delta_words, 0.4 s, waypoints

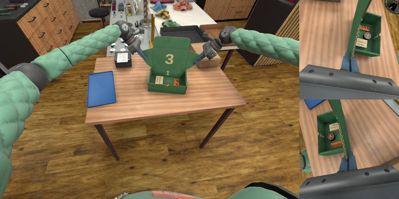R 286 516 734, -59 80 7, 13 1 99, 2. L -34 517 776, 59 80 -9, -13 -1 -99, 2. Head -5 50. Camera 666, 0 77 63, 100 0 0

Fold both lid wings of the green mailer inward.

R left 2 down 1 near 4 cw 5 close 2 L right 1 down 1 near 4 ccw 4 close 2
